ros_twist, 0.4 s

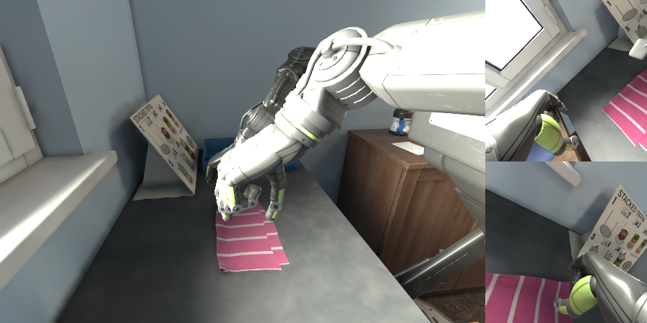R 588 -144 74, 0 0 -100, 93 -37 0, 32, tips 15 15 124, 15 79 126, 6 44 74, -10 41 66, -22 39 59. L 541 150 207, 0 0 -100, -100 9 0, 31, tips 15 -15 125, 15 -79 126, 6 -44 74, -10 -41 66, -21 -39 60. Base. Camera 565 439 420, -5 -91 -41, -100 6 -1

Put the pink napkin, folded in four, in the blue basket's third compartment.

right_twist: {linear: {x: -0.041, y: 0.084, z: 0.001}, angular: {x: 0.01, y: -0.01, z: -1.20}}
right_gripper: {position: 0.032}
right_thumb: {thumb_x: 0.000, thumb_y: 0.000, thumb_z: 0.000}
right_index: {index_x: 0.000, index_y: 0.000, index_z: 0.000}
right_middle: {middle_x: 0.000, middle_y: 0.000, middle_z: 0.000}
right_ring: {ring_x: 0.000, ring_y: 0.000, ring_z: 0.000}
right_little: {little_x: 0.000, little_y: 0.000, little_z: 0.000}
left_twist: {linear: {x: -0.089, y: 0.179, z: 0.001}, angular: {x: 0.00, y: 0.00, z: -0.11}}
left_gripper: {position: 0.031}
left_thumb: {thumb_x: 0.000, thumb_y: 0.000, thumb_z: 0.000}
left_index: {index_x: 0.000, index_y: 0.000, index_z: 0.000}
left_middle: {middle_x: 0.000, middle_y: 0.000, middle_z: 0.000}
left_ring: {ring_x: 0.000, ring_y: 0.000, ring_z: 0.000}
left_little: {little_x: 0.000, little_y: 0.000, little_z: 0.000}
cmd_vel: {linear: {x: 0.000, y: 0.000}, angular: {z: 0.000}}
